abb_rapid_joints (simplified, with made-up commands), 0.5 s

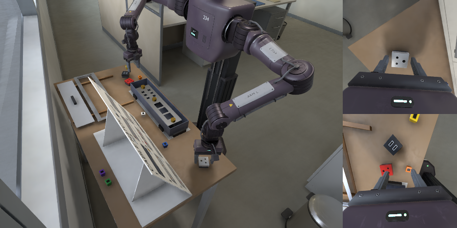R joints 94 79 -115 122 -72 -10 28, 348 -332 93, 0 -1 -100, -97 -24 0, 62. L joints 90 79 -121 103 -59 -7 -10, 375 419 31, 0 0 -100, 84 -54 0, 62. Torso joints 771. Base. Camera 841 774 830, -43 -58 -69, -83 55 6
T_ROB_R: MoveAbsJ [94.1,78.7,-114.8,121.7,-71.9,-10.5,27.6], v10, fine, tool0;
T_ROB_R: g_MoveTo 62.1;
T_ROB_L: MoveAbsJ [89.9,78.7,-120.9,102.7,-59.4,-6.8,-10.3], v10, fine, tool0;
T_ROB_L: g_MoveTo 62.0;
Set_torso [770.6];
Set_base [0.0,0.0,0.0];

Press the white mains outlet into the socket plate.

T_ROB_L: MoveAbsJ [89.9,78.7,-120.9,102.7,-59.6,-6.7,-10.3], v10, fine, tool0;
T_ROB_L: g_MoveTo 34.1;
Set_base [0.1,0.0,0.0];
